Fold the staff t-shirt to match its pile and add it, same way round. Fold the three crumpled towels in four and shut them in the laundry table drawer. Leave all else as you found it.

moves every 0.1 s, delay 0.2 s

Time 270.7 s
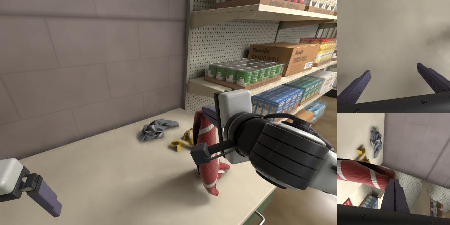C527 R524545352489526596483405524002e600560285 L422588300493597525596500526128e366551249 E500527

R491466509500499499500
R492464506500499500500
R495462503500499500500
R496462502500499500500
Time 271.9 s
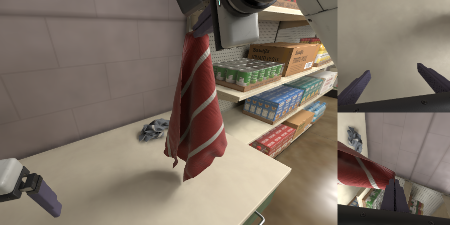C527 R517496358485528595481405525002e582528294 L422588300493597525596500526128e366551249 E500527

hold
hold
hold
R500500500
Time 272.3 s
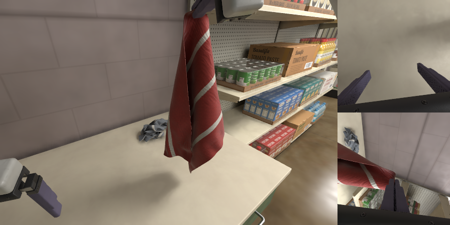C527 R516490358484528595482405525002e579524293 L422588300493597525597500526128e366551249 E500527

hold
hold
hold
hold
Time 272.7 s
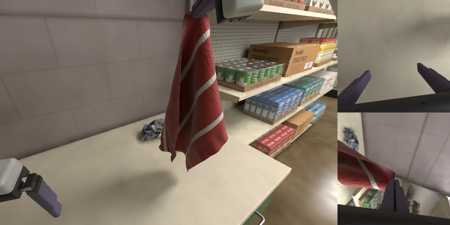C527 R516490358484528595482405525002e580524293 L422588300493597525596500526128e366551249 E500527

hold
hold
hold
hold
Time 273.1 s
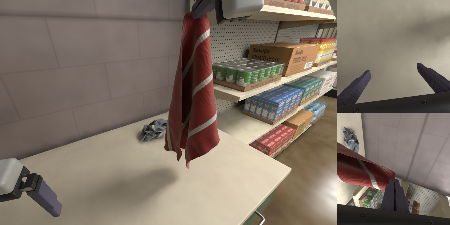C527 R516490358484528595482405525002e580525293 L422588300493597525596500526128e366551249 E500527

hold
hold
hold
hold
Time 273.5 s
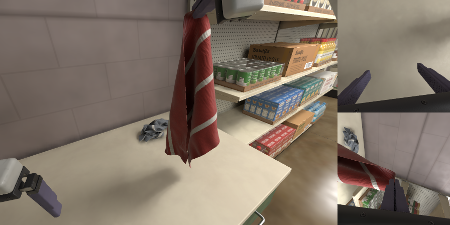C527 R516490358484528595482405525002e580525293 L422588300493597525596500526128e366551249 E500527

hold
hold
hold
hold
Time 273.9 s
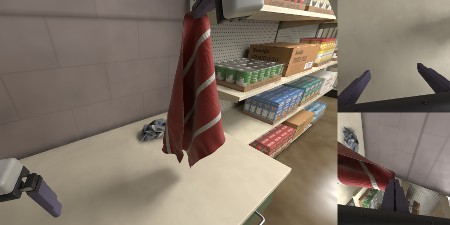C527 R516490358484528595482405525002e580525293 L422588300493597525596500526128e366551249 E500527

hold
hold
hold
hold
